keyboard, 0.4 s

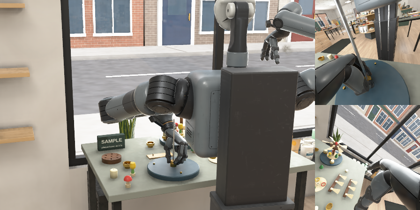R 483 216 1697, 0 100 0, -17 0 99, 96, tips 17 -13 122, 29 106 123, 6 107 125, -18 107 121. L 70 623 1559, -19 91 -36, -86 2 50, 15, tips 20 -29 123, 25 -59 123, 6 -63 124, -14 -43 56. Base. Camera 670, 0 24 97, 100 -1 0

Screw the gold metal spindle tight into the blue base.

L> e1 x15 thumb -1 0 -1 index 1 -1 1 middle 0 1 -1
